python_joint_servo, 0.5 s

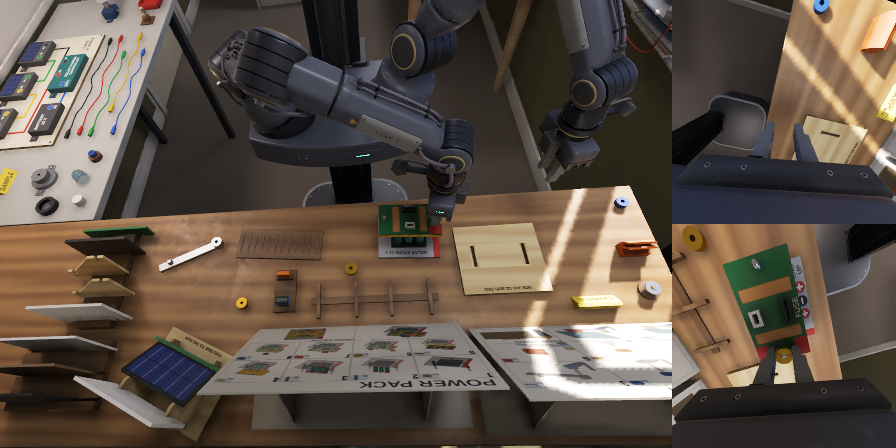R joints -37 70 26 74 -42 64 1, 374 215 941, 0 0 -100, -98 22 0, 22. L joints 36 10 -5 114 -20 44 -108, 303 450 981, 0 0 -100, 99 17 0, 27. Torso joints 576. Base. Camera 787 77 1659, -49 -10 -87, 0 99 -11
right.servo_j([-0.645, 1.221, 0.461, 1.286, -0.738, 1.116, 0.010])
right.gripper.move(0.022)
left.servo_j([0.624, 0.171, -0.093, 1.993, -0.352, 0.771, -1.890])
left.gripper.move(0.027)
torso.move(0.576)
base.move(0.000, 0.000, 0.000)

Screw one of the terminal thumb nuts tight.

right.servo_j([-0.765, 1.181, 0.246, 1.287, -0.516, 1.046, 1.005])
right.gripper.move(0.012)
left.servo_j([0.624, 0.170, -0.093, 1.994, -0.352, 0.772, -1.889])
